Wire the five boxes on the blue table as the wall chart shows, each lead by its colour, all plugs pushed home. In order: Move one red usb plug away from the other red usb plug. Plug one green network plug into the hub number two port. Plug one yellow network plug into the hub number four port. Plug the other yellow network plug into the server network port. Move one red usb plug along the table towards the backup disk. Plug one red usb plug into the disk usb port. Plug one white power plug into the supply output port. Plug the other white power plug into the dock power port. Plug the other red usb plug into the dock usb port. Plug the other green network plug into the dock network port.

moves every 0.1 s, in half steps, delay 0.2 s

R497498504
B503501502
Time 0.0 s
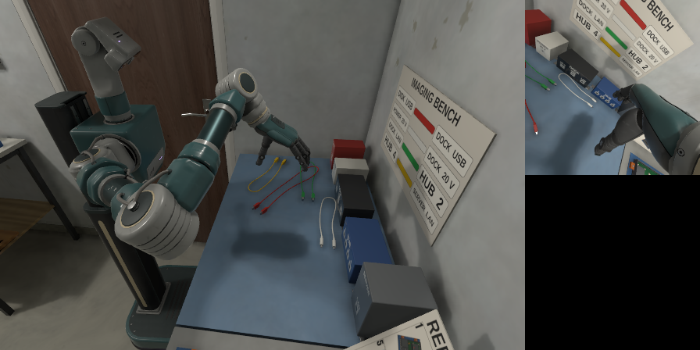C536 R510593396499600500600501495096t515488623i521606624m504606625r487607622l472604602e456574326

B511504508
R499500503 B523509515
B535513523
B543517529
B548519533
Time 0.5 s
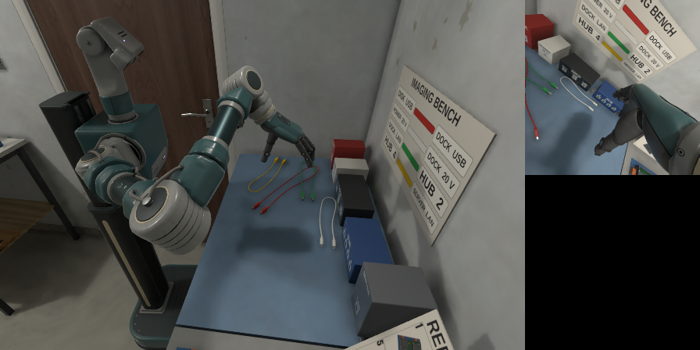C536 R516593401499600500600501498096t515488623i521606624m504606625r487607622l472604602e462574329

B550520534
B549519532
B544517529
B536514524
B526510518
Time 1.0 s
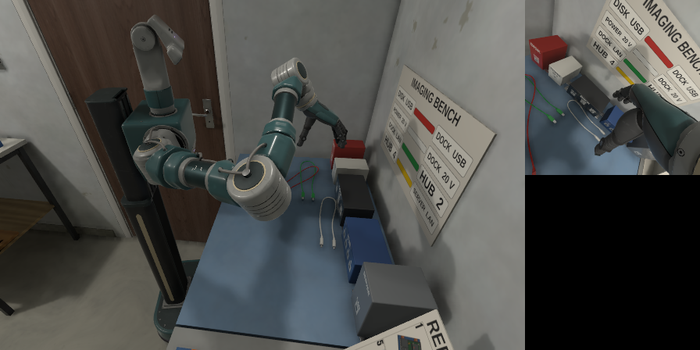C536 R543593426499600500600501509096t515488623i521606624m504606625r487607622l472604602e496574346

B514506510
hold
hold
hold
hold
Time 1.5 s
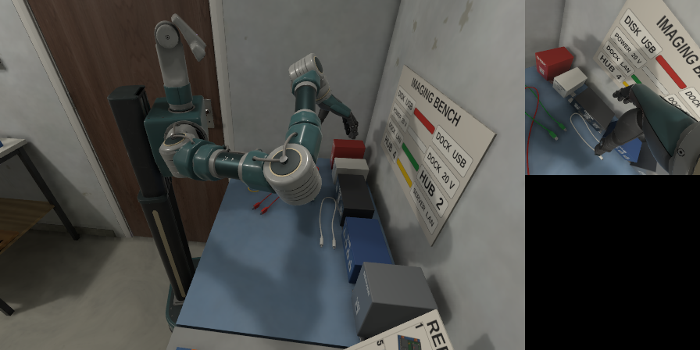C536 R552593436499600500599501514096t515488623i521606624m504606625r487607622l472604602e511573356

hold
hold
hold
hold
hold
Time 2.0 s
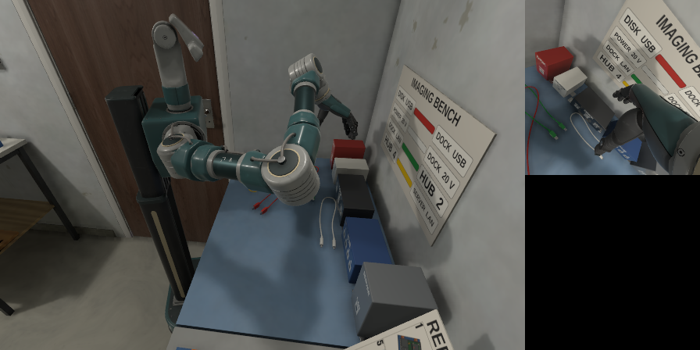C536 R552593436499600500599501514096t515488623i521606624m504606625r487607622l472604602e511574356

Ri499500500m500493500r500499500
Ri497500500m500467494r500480501l501492504
Ri495500500m501445473r501448487l503463506
Ri495500500m502449457r502437457l507439486
Rm502472461r502458447l506447460
Rm501491478r502486461l505473456
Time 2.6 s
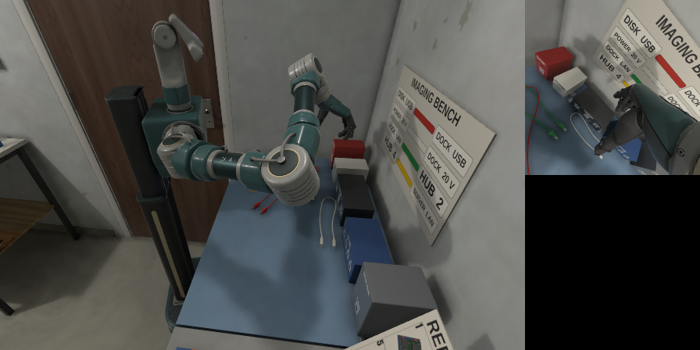C536 R552593436499600500599501514080t515488623i517605624m504560609r488568617l474580609e511574356

Rm500497492r501499487l501496474
Rm500500494r500500498l500500491
Rr500500498
Rt500501500i500496501r500501496l500500496
R495504503504504503500t500506502i500488502
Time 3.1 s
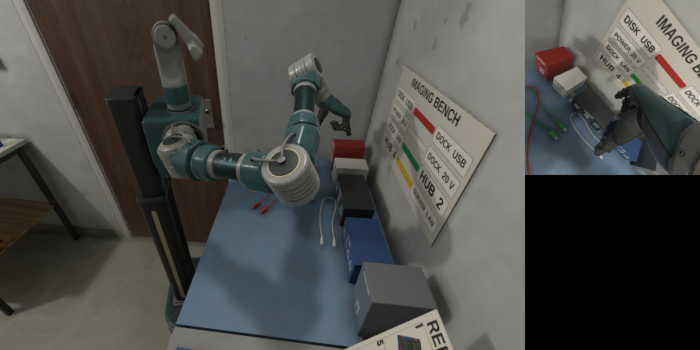C536 R552593436499600500599501514072t515488623i515605624m506543576r490540569l479539563e511574356

R490512503507510505500t500512501i500483501
R485522501516522512500t500515501i500486501
R478532501522532520500i500489500
R475536500527540524500t500510500i500488500
R475536500527544524500t500512500i500489500
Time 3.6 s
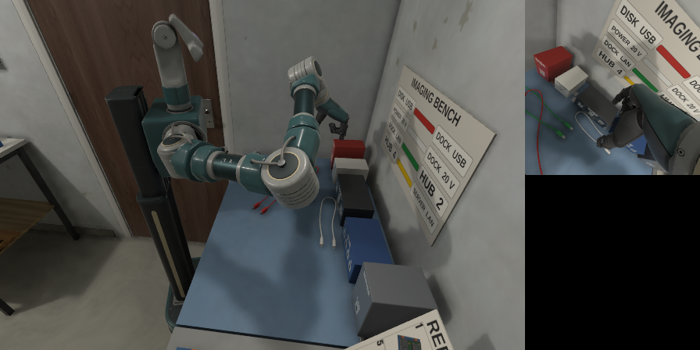C536 R550596436494600508600506504049t515502625i515588626m506544574r490541566l479539560e511575356

R477534499525546525500t500512500i500489500
R478532501526546527500t500510500i500488500
R478530501523548526500t500509500i500494500
R478530501522550527500t500509500i500494500
R479528500519550526500t500500499i500496499
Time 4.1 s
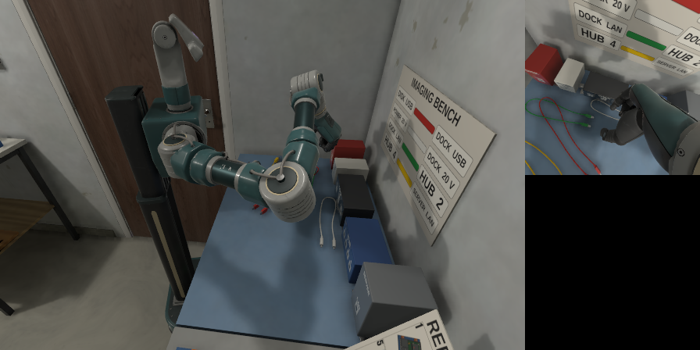C536 R544605437481592535591530470025t515517625i515570626m506544574r490541566l479539560e510581353

R480526502517550527500t501516496i502480494m500500499r500500499l500501498
R480526502514550526500t500503500i500499500m500500501r500500501l500501500
R479526503513550527500t499503501m500500501r500500501
R479526500513552527500t499497502i498510503m500500501l500500501
R480524502511552528500
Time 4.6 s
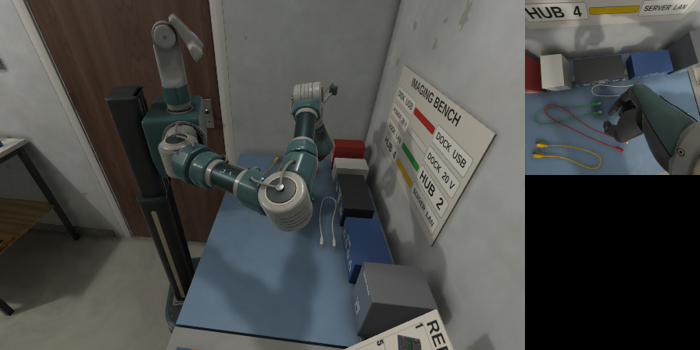C536 R539611437482580557561555443008t516529623i516560624m506544574r490541566l478540559e509586351

R480524502508552527500
R479522503504552528500i500501500e499504498
R479524503502552529500
R480522504501552527500
R480522504499552528500
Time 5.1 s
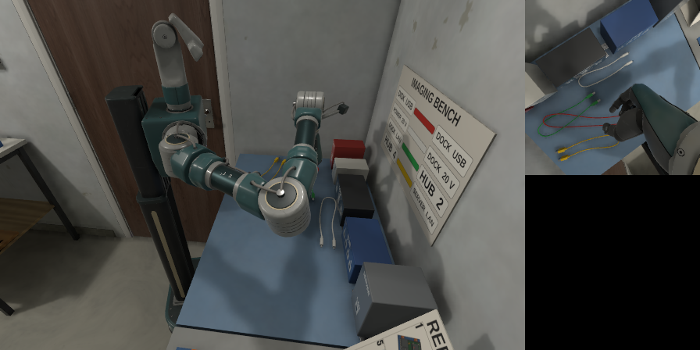C536 R535617438493573568516569429014t515527625i515566626m506544575r490541566l478540560e509589350

R480520504497552529500
R480520504495552528500
R481520506494552526500
R481520506492552527500
R481520506490552528500
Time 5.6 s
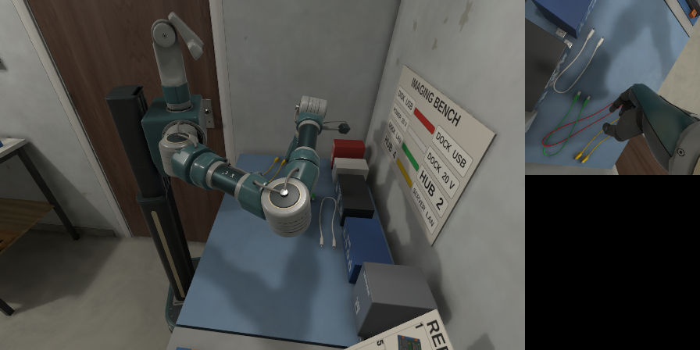C536 R531623438507574567467565431014t515527625i515566626m506544575r490541566l478540560e510590351

R481520506488550527500e508500510
R481520508486550528500e508496511
R481518508483550527500e510498515
R481518508481550528500
R481520508480548527500
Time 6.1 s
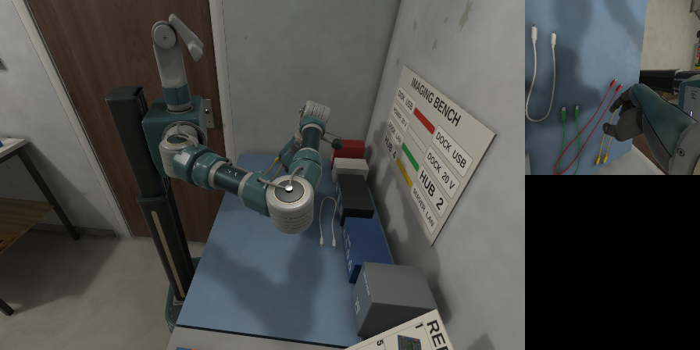C536 R527628439515583554426546450014t515527625i515566626m506544575r490541566l478540560e512591354

R484520509479548528500
R482522510477546529500
R482522510474546528500
R484522509473544526500
R484522509471544527500
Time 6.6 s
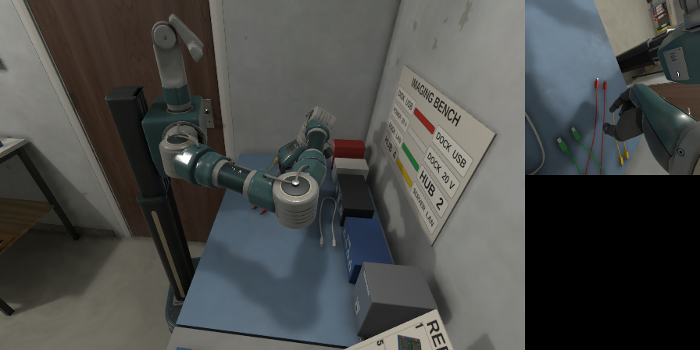C536 R523634440511595530404518480014t515527625i515566626m506544575r490541566l478540560e515592359

R484524509470544528500
R482524510467542527500
R482526510466540525500
R482528510464538526500
R482530510464538526500
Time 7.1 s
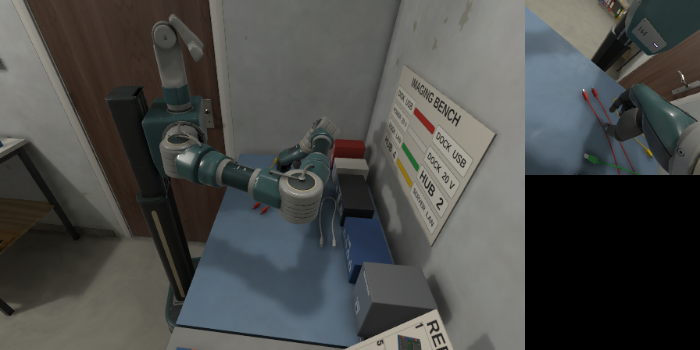C536 R518640441494600502401494516014t515527625i515566626m506544575r490541566l478540560e518594364

R481530508462536527500
R482534505460534527500
R480538502460534527500
R476542497461530524500
R476546493461526521500
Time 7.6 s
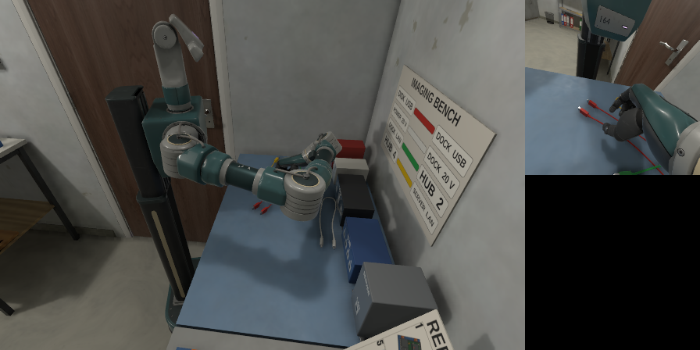C536 R513648441468592475415483549014t515527625i515566626m506544575r490541566l478540560e520598370

R477538492472518515500
R485524494
R491510496
hold
R496500502
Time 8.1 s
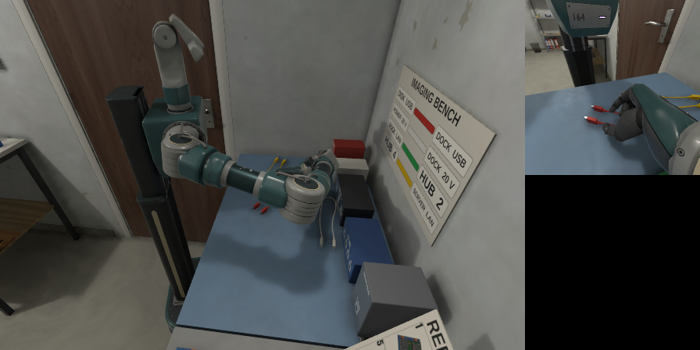C536 R508656439451579462426486566014t515527625i515566626m506544575r490541566l478540560e520603372

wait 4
R496498502
hold
hold
hold
R492504498
R484510491
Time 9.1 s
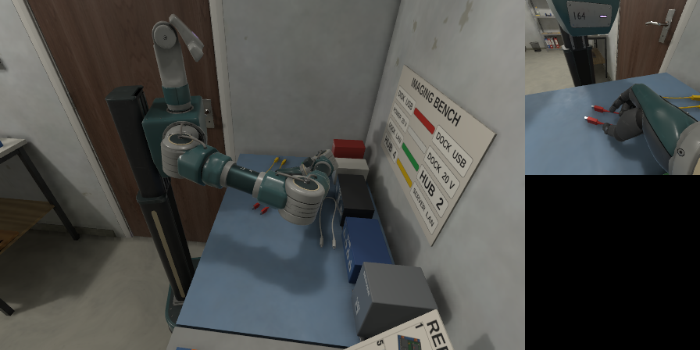C536 R508656439452579463426486566014t515527625i515566626m506544575r490541566l478540560e520603372

R472522479500502500500
R464532472
R465538474
R473536480
R485526490
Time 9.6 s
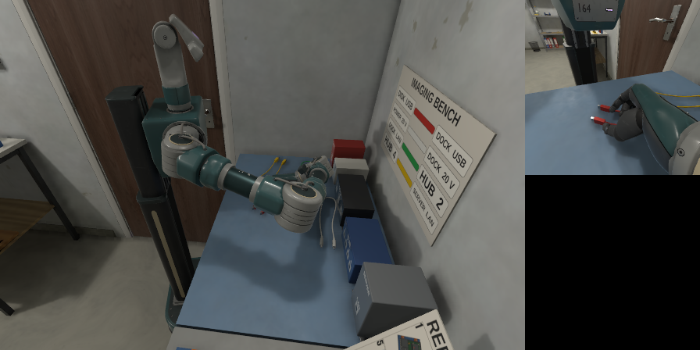C536 R502661434451579463427486567014t515527625i515566626m506544575r490541566l478540560e518605367

R494516497
R496506502
hold
hold
hold
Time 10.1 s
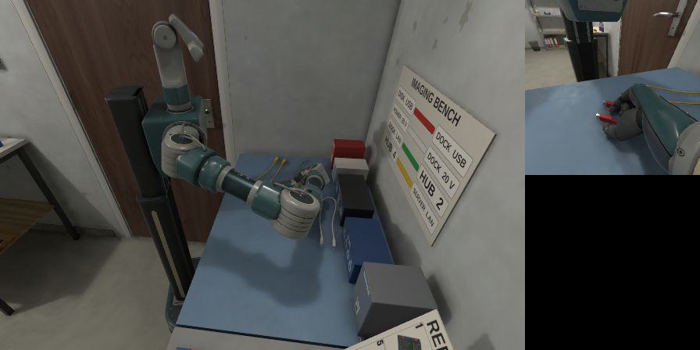C536 R500666432451579463427486567014t515527625i515566626m506544575r490541566l478540560e516607365

R498502501
R498504501
R498506501
R498504501
R498506501
R496500502
hold
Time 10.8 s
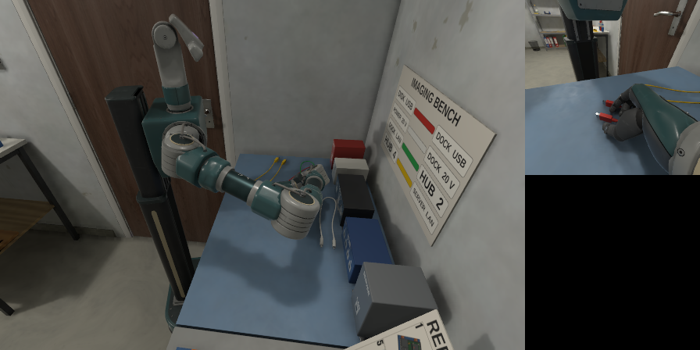C536 R500667432451579463427486567013t516527625i515566626m506544575r490541566l478540560e516608365

R496498500
Rt499500499
hold
hold
R498502501t500504500i500495500
R498504501t500503501i500494500
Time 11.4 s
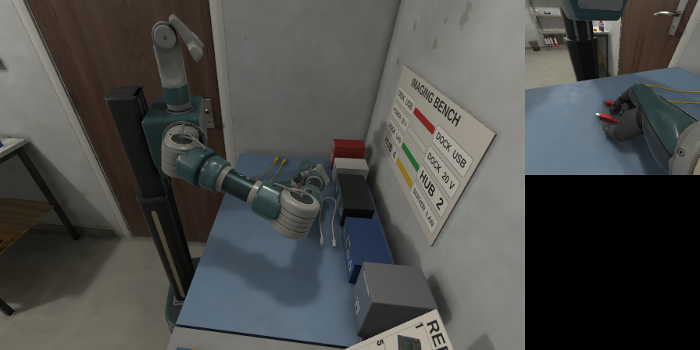C536 R500667432451579463427486567013t515527624i515566626m506544575r490541566l478540560e516608365

Rt500503501i500494500
Rt500504500i501494500
R496502502t499505500i501494500
Rt499505500i501494500
Rt499505500i501494500
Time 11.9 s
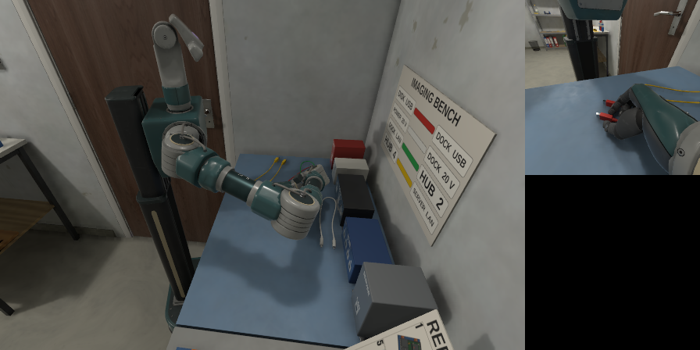C536 R500667432451579463427486567005t516532625i516559626m506544575r490541566l478540560e516608365

Rt499502499i501496499
Rt499508497i501491496m500500498r500500498l501500499
Rt500513495i502486494m500500497r500500497l501500497
Rt499511496i501490496m500500497
Rt499507498i501494498m500500497r500500497l501500497
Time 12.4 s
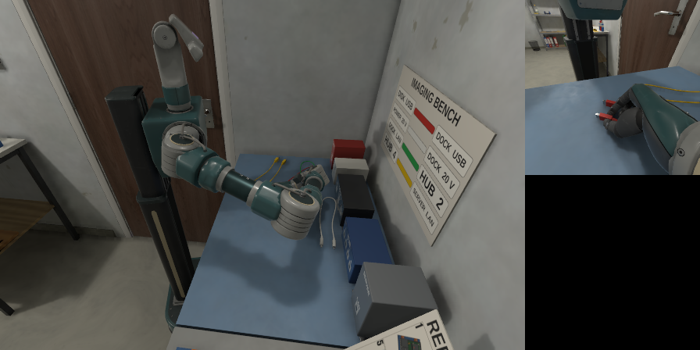C536 R500667432451579463427486567000t517535624i516554626m506544573r490541565l479540559e516608365

Rm500500497r500500497l500500498
R498498501i501493498m500500497l500500498
R498492501m500500497r500500497l500500498
R498486501i501492497m500500497l500501498
R498478501t501508498m500500497r500500497l500501498
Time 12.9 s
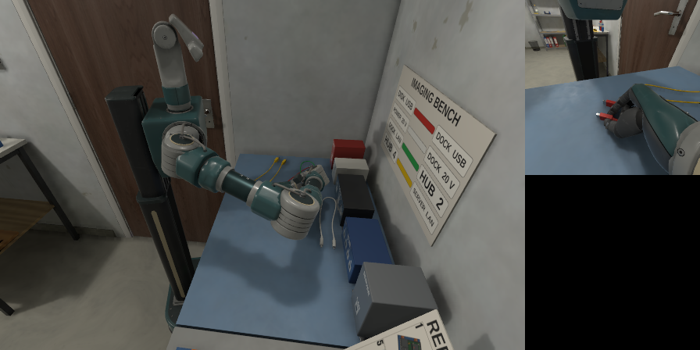C536 R500667432451579463427486567000t516535624i516555626m506544569r490540561l479540555e516608365

R496472502
R496466502m500500497r500501498l500501498
R496472502
R498484501498500501500
Rm500501499r499501499
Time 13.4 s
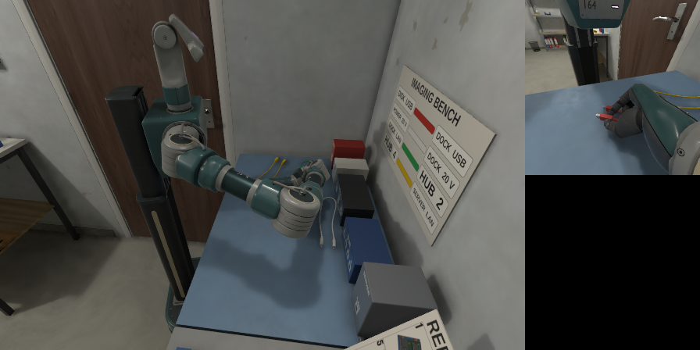C536 R500661432451579463427486567000t515535624i516554625m506544565r490541558l478541552e516605364

hold
hold
R498496501t502509497r500501499
R496488500i501492497
R484480488
R470476473500502500500l500500499
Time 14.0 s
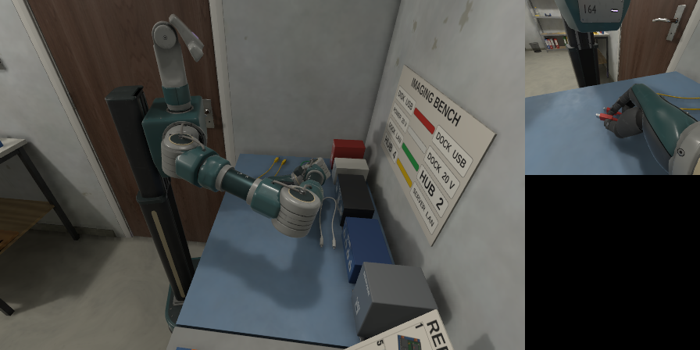C536 R500660432451579463427486567000t516535624i516554625m506545563r490542556l478542552e516604364

R455480459500506500500
R446486452500506500500
R444492448500508500500
R444492448500508500500
R443492447500508500500
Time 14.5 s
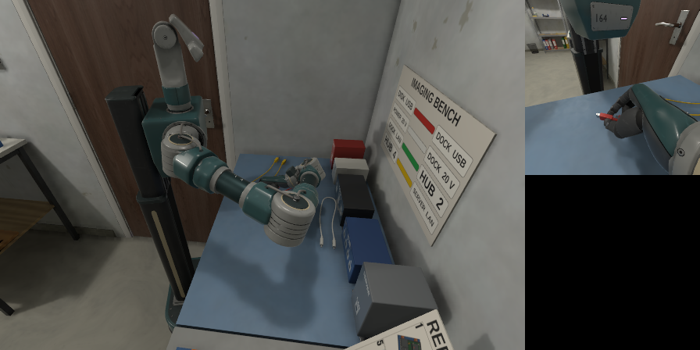C536 R492655424450579464429486569000t516535624i516555625m506545563r490543556l478542551e510602354

R442492448500508500500
R443492447500508500500
R445492450498506501500
R455494459498504501500
R465496469
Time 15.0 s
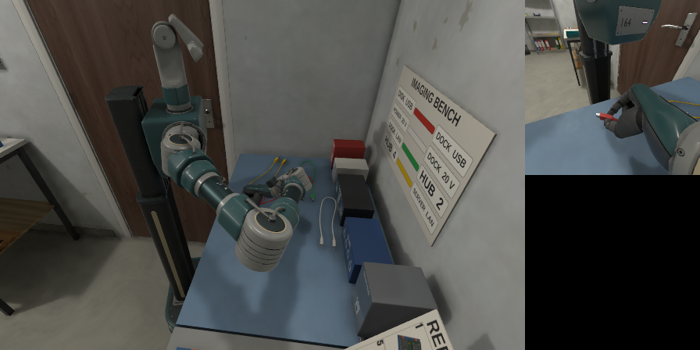C536 R478653411448579468433486573000t516535624i516555625m506545563r490543556l478542551e496599337

R476496481500502500500
R486498492
R494498497
hold
R498500501
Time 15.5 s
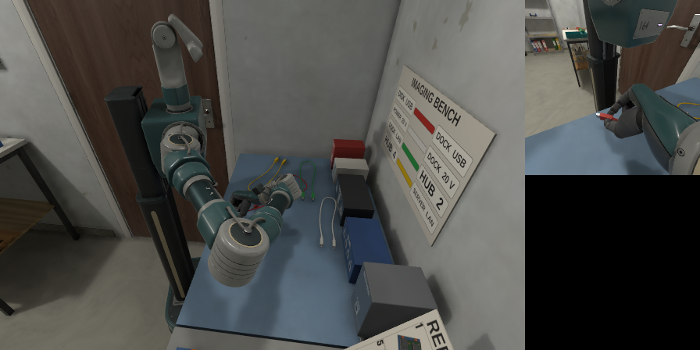C536 R470652403447579469435486575000t516535624i516555625m506545563r490543556l478542551e486598330

hold
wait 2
R494500494
R489500483
R479502466500502500500
R473504451
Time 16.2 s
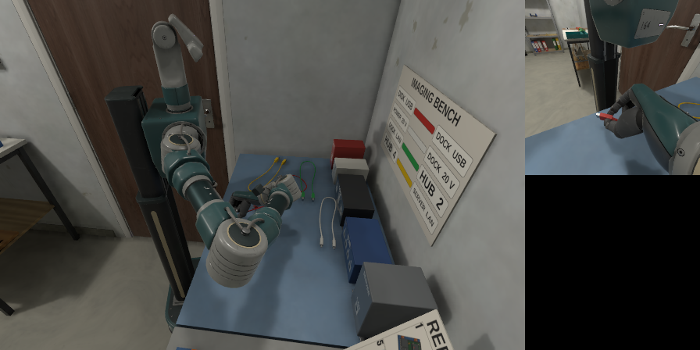C536 R470652402447579469435486575000t516535624i516555625m506545563r490543556l478542551e485598330

R468504442500504500500
R469504439500504500500
R469504439500504500500
R466504439
R467504440498502501500t502510497i501491497
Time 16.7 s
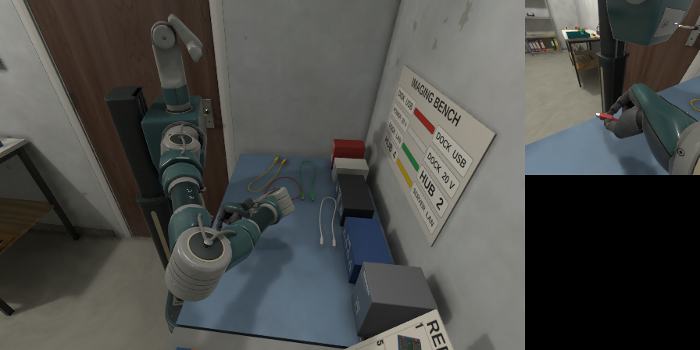C536 R463653389446579471438486577000t516535624i516555625m506545563r490543556l478542551e469595322

R470504446498502501500t502509497
R480504459500502500500
R487502475
R494500489
hold
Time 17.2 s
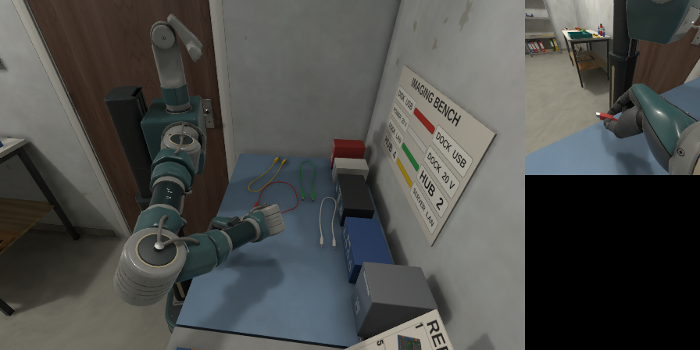C536 R457654376445579472439485578000t517535624i516555626m506545563r490543556l478542551e451591318

hold
R499500503
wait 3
R499500503
hold
R501500502
hold
hold
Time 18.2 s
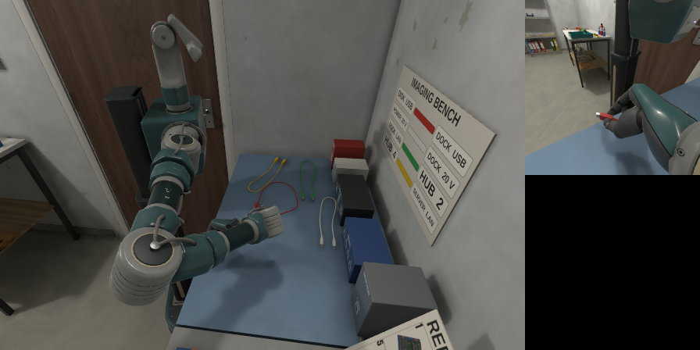C536 R456655375445579472439486578000t517535624i516555626m506545563r490543556l478542551e449591318

hold
R502504495500494500500
R507510487500488500500
R511516478498478501500
R514522472497468499500
R516528471499460498500
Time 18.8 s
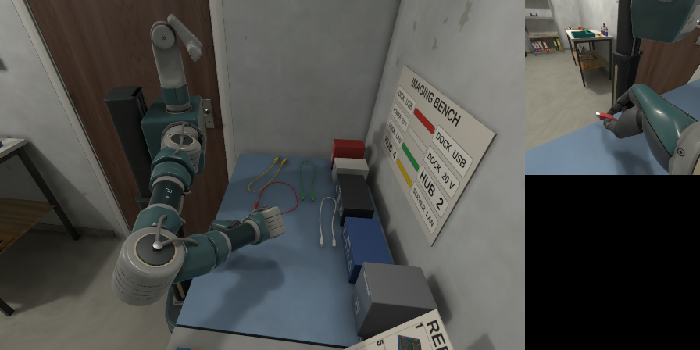C536 R457656373446579470436485576000t517535624i516555626m506545563r490543556l478542551e451591318

R514534472499460498500
R510540476500472500500t501511497i502489496
R507542483500486500500t501509497i502490496
R504532491t501508498i502491497m500500499r500501500
R501518497i501491497
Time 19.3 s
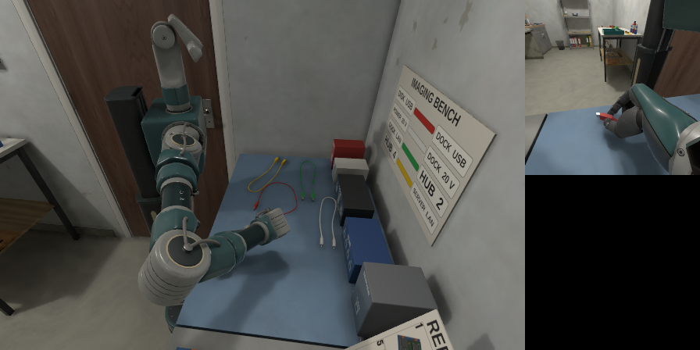C536 R462663365457579456417486555000t517535624i516555626m506545563r490543556l478542551e461594320

hold
Rt499510497i501488496
Rt499512496i502487495
Rt499514495i503485494
Rt499516494i503483492
R498500501500500500500t499517494i503482492
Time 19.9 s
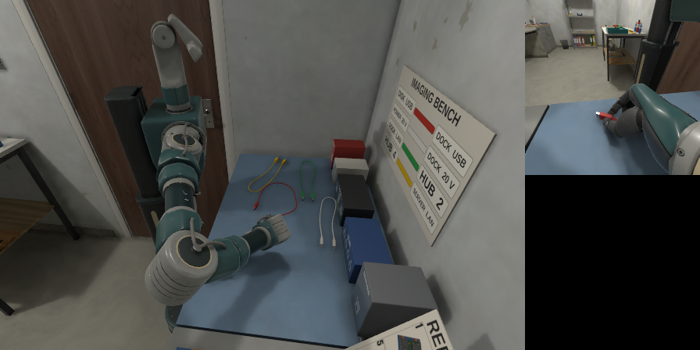C536 R462667364458579455416486553000t518536624i516554626m506545562r490543556l478541551e463595320

hold
hold
hold
hold
hold
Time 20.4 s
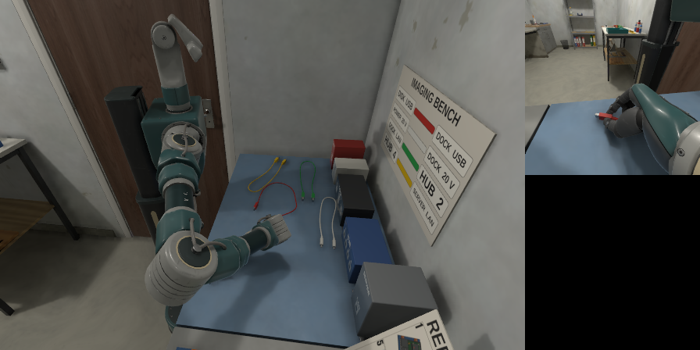C536 R462667364458579455416486553000t518536624i519554626m506545562r490543556l478541551e463596320

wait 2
Rt500512496i500486494
Rt500503499i500496499
Rt500499500i500501500
Rt500498500i501501500
Rt500498500i501501499
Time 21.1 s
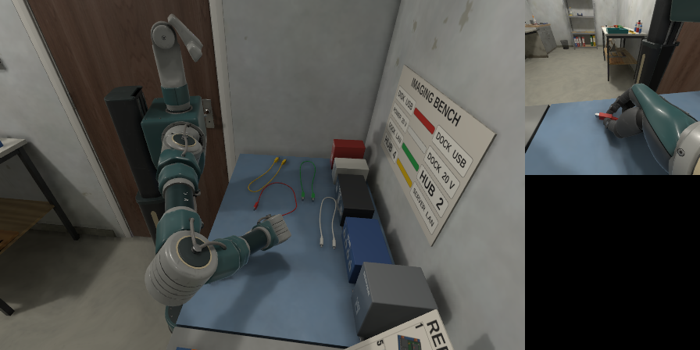C536 R462667364458579455416486553000t518536624i519555626m506545562r490543556l478541551e463596320

Rt499497500i500501499
Rt499492500i499508499m500499502r500499502l500499501
Rt497488501i498512500m500499507r500498503l500499503
Rt496487501i497509500m500498507r500498507l501498506
Rt495488501i497504500m500499507r500500505
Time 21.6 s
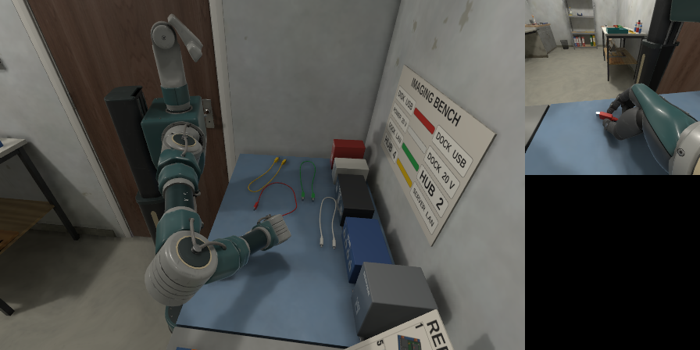C536 R462667364458579455416486553006t518532623i519561625m506544563r490543557l478541551e462596320

Rt495489501m500500505r500499503l501500502
Rt494490501m500501504r500500502l500500502
R500500500t494490501m500500502r500500502
R500496500t493490501i499499500m500500502r500500502
R501492502m500500501r500500502l500500502
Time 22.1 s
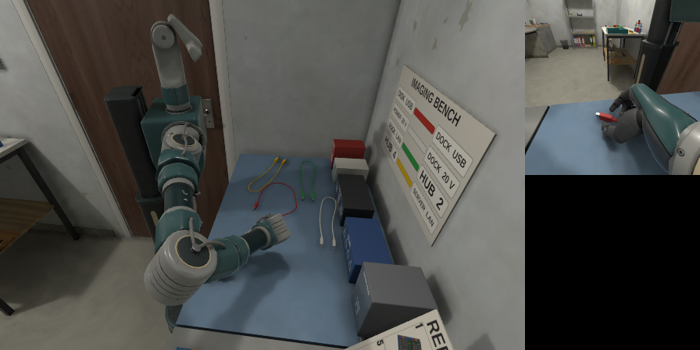C536 R462667364458579455416486553016t518525624i516568625m506544573r490541563l478539557e462595320

R499486503
R500480504t496497500r500499501l501500501
R508468514t500503500r500499501l501500501
R517460523t503509500
R522454527t504509500
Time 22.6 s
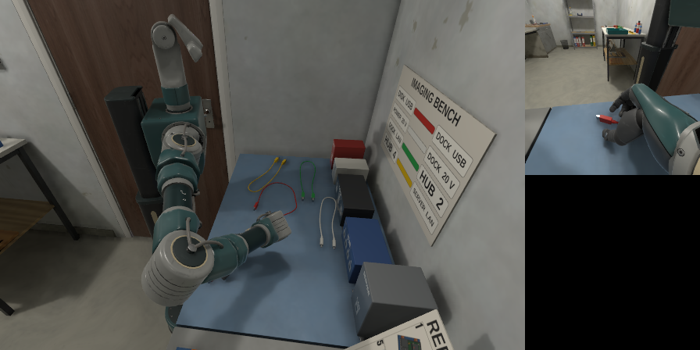C536 R462664364458579455416486553024t511516625i515567625m506543574r490541566l478539559e461595320

R522454527
R522454527
R521458525
R511472517
R504490507
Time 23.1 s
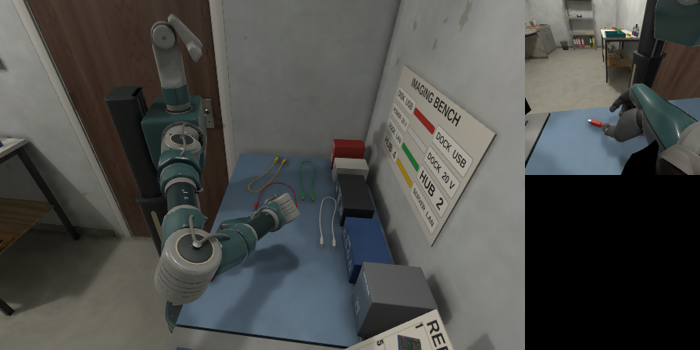C536 R468654370459579455416486553015t515526625i515567625m506543574r490540566l479539560e465595321

hold
hold
hold
B501502505
B503505518
B505511536
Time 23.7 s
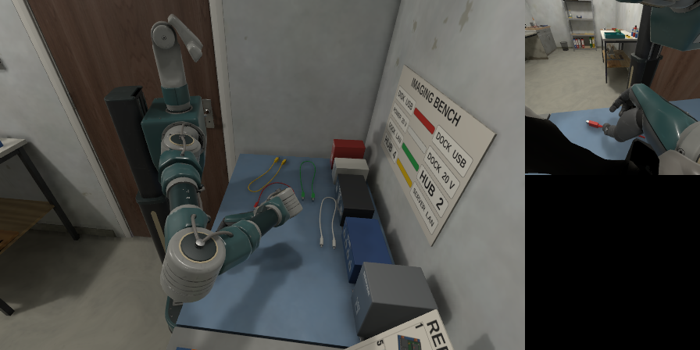C536 R470650372458579455416486553015t515526625i515567625m506543574r490540566l479539560e467595322

B507516553
B509521565
B510522571
B509523572
B508521567
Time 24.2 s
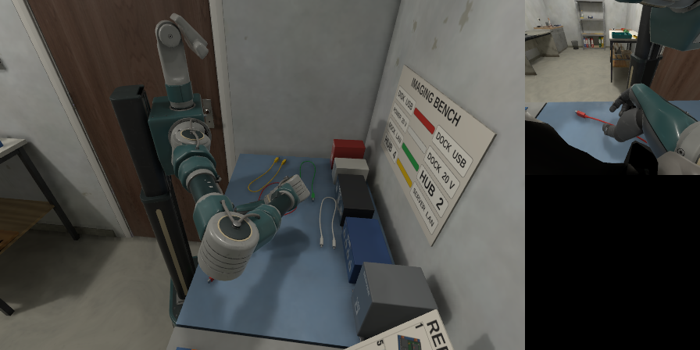C536 R480650385465579450410486541015t515526625i515567625m506543574r490540566l479539560e484595335

B507518558
B506513543
B504507526
hold
hold
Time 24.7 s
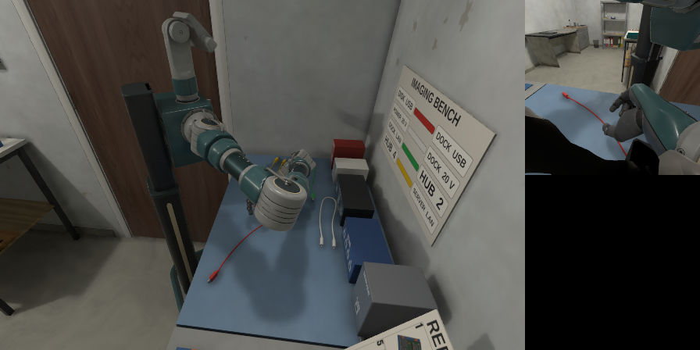C536 R493650410476579443403486521015t515526625i515567625m506543574r490540566l479539560e508595361

hold
R497498504
hold
hold
hold
